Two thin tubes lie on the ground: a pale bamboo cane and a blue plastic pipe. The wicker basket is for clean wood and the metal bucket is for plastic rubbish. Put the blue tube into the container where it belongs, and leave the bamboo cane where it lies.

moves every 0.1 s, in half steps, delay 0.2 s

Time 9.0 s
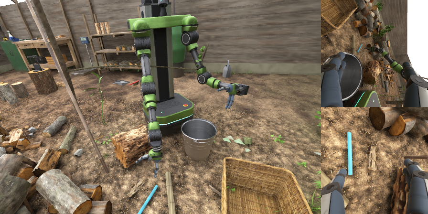C529 R461703414443580480423456546126t500425646i512574647m488574647e470600503 L603622487427527437453414518126t500575645i512426647m488426647e592614581

R500564500e506514455 L500566500e502556498
R500566500e505520461 L500568500e502558498
R500562502e502538478 L500564500e502560498
R500560502e502554494 L500560502e502560500
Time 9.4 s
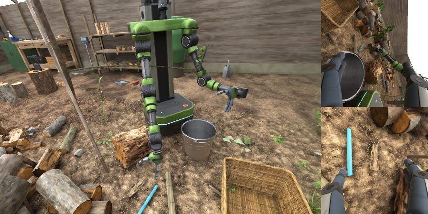C529 R461712414443580480423456546126t500425646i512574647m488574647e471604498 L603631487427527437453414517126t500575645i512426647m488426647e592622581

R500558502e500564502 L500558502e500560500
R500550502e497594532 L500552502e500560500
R500536502e494596545 L500538500e500552500
Re495568537
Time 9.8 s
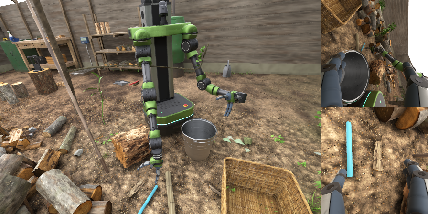C529 R461721414443580480423456546126t500425646i512574647m488574647e471613498 L603641488427527437453414518126t500575645i512426647m488426647e592632581

hold
hold
hold
hold
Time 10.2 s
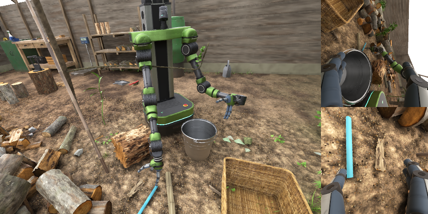C529 R461725414443580480423456546126t500425646i512574647m488574647e470622503 L603644487427527437453414518126t500575645i512426647m488426647e592636581

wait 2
R498500502
R498504504498500500500
R496508504496498500500
R496512504
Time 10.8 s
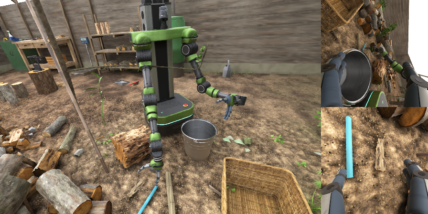C529 R461726414443579480423456546126t500425646i512574647m488574647e470622503 L603645487427527437453414518126t500575645i512426647m488426647e592636581

R494512506496498500500
R494512506496498500500
R494512506494498500500
R494512506494498500500
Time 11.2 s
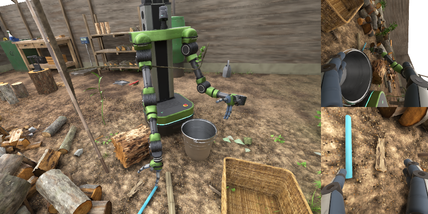C529 R460728415443579478423457546126t500425646i512574647m488574647e470622502 L603645487427527437453414518126t500575645i512426647m488426647e592636581

R496512506494498500500
R496512506494498500500
R497512508494496500500
R496512506494496500500
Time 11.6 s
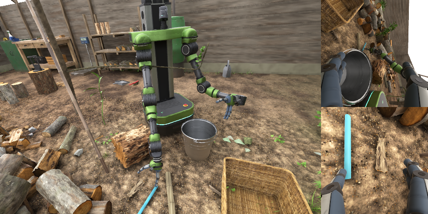C529 R459730415443578474422458547126t500425646i512574647m488574647e470622502 L603645487427527437453414518126t500575645i512426647m488426647e592636581

R499514508492496501500
R499512508492496503500e503486484
R501512510490496503500e502498498
R501512510490496501500e501510510
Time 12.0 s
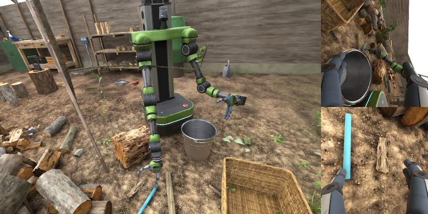C529 R459733416443576470421460547126t500425646i512574647m488574647e469621501 L603645487427527437453414518126t500575645i512426647m488426647e592636581

R501512510490496501500e498520522
R501510508490496501500e498524526
R500508506490496501500e499512514
R500508506488496501500e502496496
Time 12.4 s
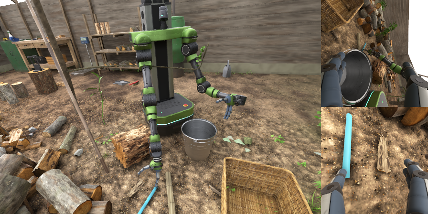C529 R459734417443575466421461547126t500425646i512574647m488574647e469623503 L603645487427527437453414518126t500575645i512426647m488426647e592636581

R501510508486496501500e500498498
R499510508484496499500e497512514
R497510508486496499500
R498496500502500500500
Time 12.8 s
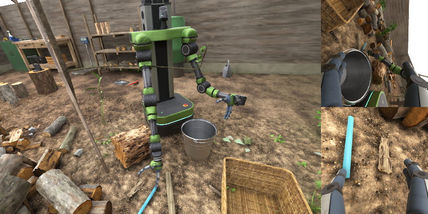C529 R459736418444572459420464548126t500425646i512574647m488574647e470623504 L603645487427527437453414518126t500575645i512426647m488426647e592636581

R498492500508502501500
hold
hold
hold
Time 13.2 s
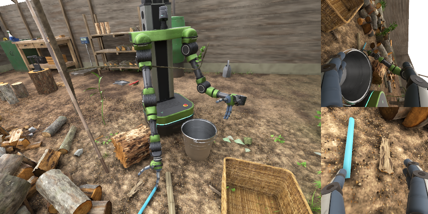C529 R459736417444572460420464548126t500425646i512574647m488574647e470623503 L603645487427527437453414518126t500575645i512426647m488426647e592636581

hold
hold
hold
R498498502
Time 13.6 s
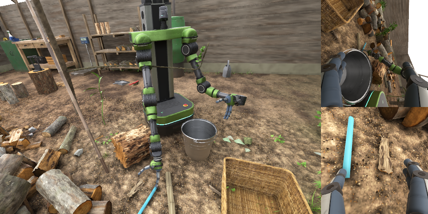C529 R459736418444572460420464548126t500425646i512574647m488574647e470622503 L603645487427527437453414518126t500575645i512426647m488426647e592636581

R498498502502500500500
R500496506508502499500
R503496508514504499500
R507494513520508498500
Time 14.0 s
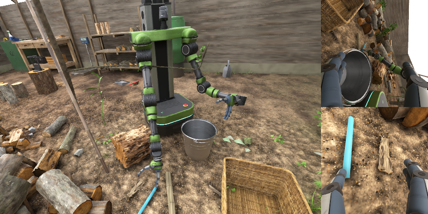C529 R459736418444573461420464548126t500425646i512574647m488574647e470622503 L603645487427527437453414518126t500575645i512426647m488426647e592636581

R507494515520508498500
hold
hold
R500498506
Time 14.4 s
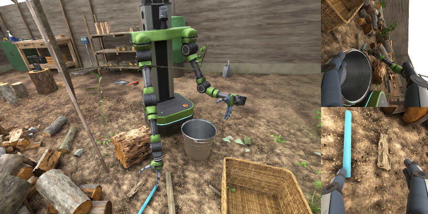C529 R460735419443577470421460547126t500425645i512574647m488574647e470621501 L603645487427527437453414518126t500575645i512426647m488426647e592636581

hold
hold
hold
hold
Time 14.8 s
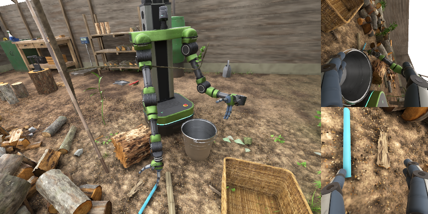C529 R461735420443577471422460547126t500425645i512574647m488574647e471621501 L603645487427527437453414518126t500575645i512426647m488426647e592636581

hold
hold
R498494502504500502500e498506506
R498492504510498501500e499508508
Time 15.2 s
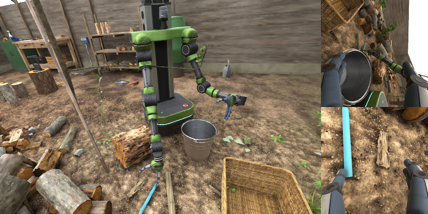C529 R460735420443577472422459547126t500425645i512574647m488574647e471621501 L603645487427527437453414518126t500575645i512426647m488426647e592636581

R497490508516496503500e497510510
R497488512518496505500
R495488514521494506500
R493488517523494506500
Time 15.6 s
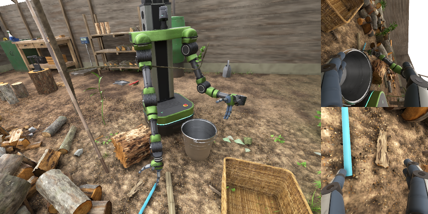C529 R460735421442578476422455543126t500425645i512574647m488574647e470622503 L603645487427527437453414518126t500575645i512426647m488426647e592636581

R493488519523492506500e501484484
R492488521523494506500e501488486
R492488521523492506500e501488488
R492488521520494504500e501484484
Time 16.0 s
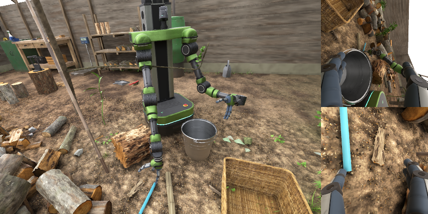C529 R459733424440578483422448534126t500425645i512574647m488574647e470620501 L603645487427527437453414518126t500575645i512426647m488426647e592636581

R492490521520494504500e499488488
R492490523518494505500e500494494
R490492523518494505500e500496494
R490492521518492505500e499492490
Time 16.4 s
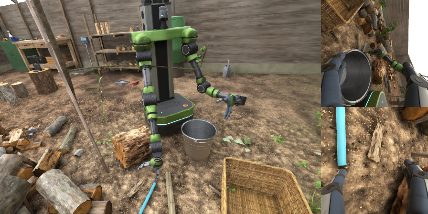C529 R458732427439578490422443525126t500425645i512574647m488574647e470619499 L603645487427527437453414518126t500575645i512426647m488426647e592636581

R490494521518492503500e497492492
R490494521516494503500e498498496
R491494519514494503500e496502502
R493494517510496503500e498504504
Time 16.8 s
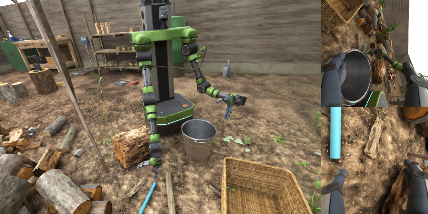C529 R456732430438578495422439516126t500425645i512574647m488574647e470618498 L603645487427527437453414518126t500575645i512426647m488426647e592636581

Re498504504
hold
R498496504
hold
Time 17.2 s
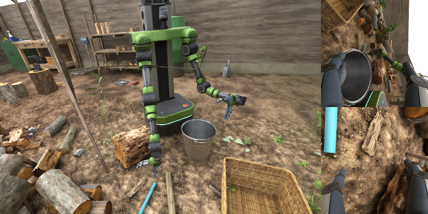C529 R455731432437577497423437512126t500425645i512574647m488574647e470618499 L603645487427527437453414518126t500575645i512426647m488426647e592636581

hold
hold
R500492498e500492494
R501488490498502498500
R504480480494506498500
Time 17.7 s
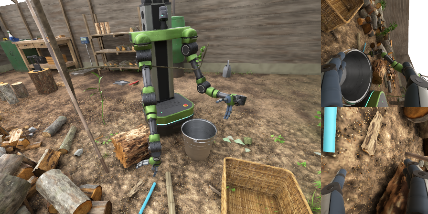C529 R455731432436577497423437512126t500425645i512574647m488574647e470619499 L603645487427527437453414518126t500575645i512426647m488426647e592636581

R506476471492508497500
R505476465488506497500e500498496
R503480462484504497500e498500498
R499488462480502498500e499490490
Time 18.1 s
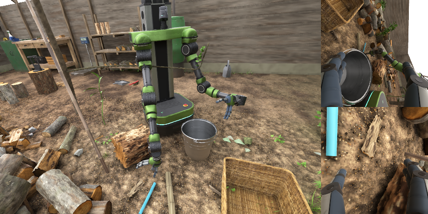C529 R456728428437578496423439517126t500425645i512574647m488574647e470616497 L603645487427527437453414518126t500575645i512426647m488426647e592636581

R495496462476498498500e496502500
R493502464474496498500e496498496
R492510471474494500500e494506504
R492512479476494500500e495518514
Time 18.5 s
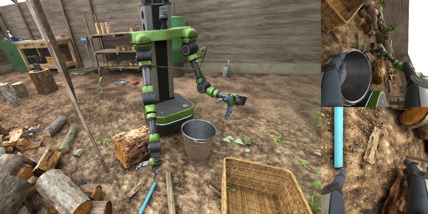C529 R456728422438578489422441523126t500425645i512574647m488574647e469616497 L603645487427527437453414518126t500575645i512426647m488426647e592636581

R493510487478494500500e494530529
R496508494e494530529
Re497520518
hold
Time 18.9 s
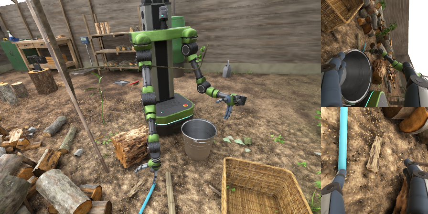C529 R455730418439576477421445528126t500425645i512574647m488574647e468619500 L603645487427527437453414518126t500575645i512426647m488426647e592636581

hold
hold
R500502502494500502500
R502508504490500505500
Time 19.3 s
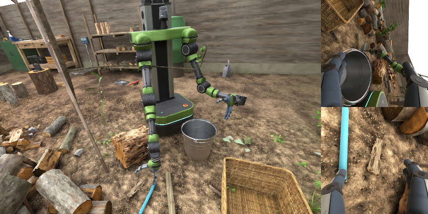C529 R455730418439575475421445528126t500425645i512574647m488574647e468621501 L603645487427527437453414518126t500575645i512426647m488426647e592636581

R505510508486500505500
R505510508486500505500
R503508508488500505500
R503504508
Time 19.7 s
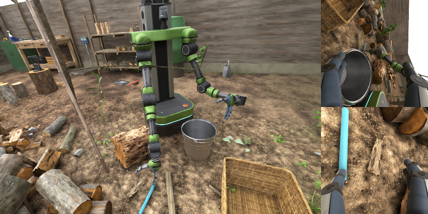C529 R455731418437573472422445531126t500425645i512574647m488574647e469622502 L603645487427527437453414518126t500575645i512426647m488426647e592636581

R503502508500500500500
R503500510510500497500
R503500514518500495500
R503500518521500492500e499462460
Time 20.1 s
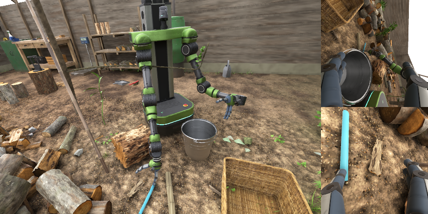C529 R455732419437571469423446533126t500425646i512574647m488574647e469623503 L603645487427527437453414518126t500575645i512426647m488426647e592636581

R504498520521500492500e496480478
R506498522521500492500e494500498
R506498522519500492500e495512512
R506498520516500495500e495510510
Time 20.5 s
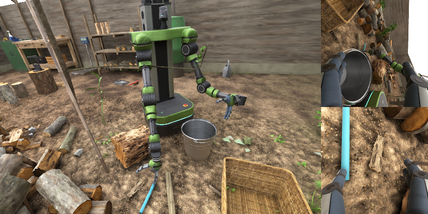C529 R456733421440576476421446528126t500426646i512574647m488574647e469619499 L603645487427527437453414518126t500575645i512426647m488426647e592636581

R503494510510500495500e498502502
Re498500498
hold
hold
